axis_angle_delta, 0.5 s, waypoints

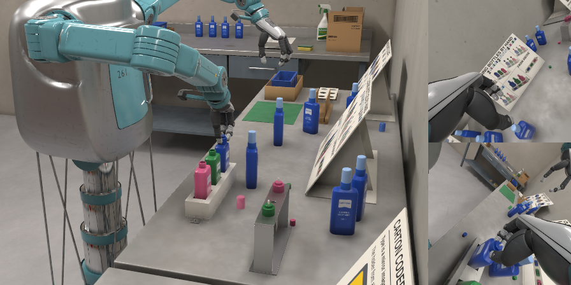R 373 53 145, 0 0 -100, 11 99 0, 19, tips 15 31 124, 21 66 125, 4 64 125. L 454 382 308, 0 0 -100, -97 26 0, 48, tips 15 -15 124, 21 -78 125, 4 -78 125. Base. Camera 761 -1314 649, -27 90 -34, 96 29 -1

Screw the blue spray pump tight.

right position: -0.1 0.1 -0.1; rotation: 0.00 0.01 -1.00 40.9; gripper: 0.4; thumb: 0.2 1.6 -0.5; index: -0.1 -0.9 -0.3; middle: 0.0 -0.4 -0.2
left position: 0.0 0.0 0.0
